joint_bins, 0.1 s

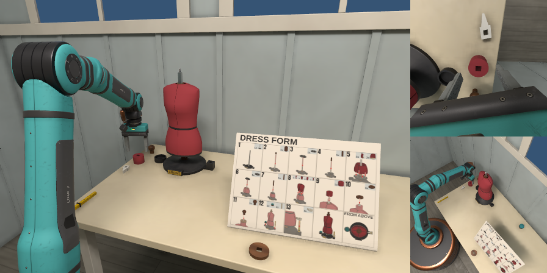R joints 10 14 103 0 63 0, 750 -120 69, 0 0 -100, 18 98 0, 76. Base. Camera -418 -327 582, 92 -9 -37, -10 -99 -2

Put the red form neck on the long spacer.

128 129 129 128 126 128 176 128 128 128
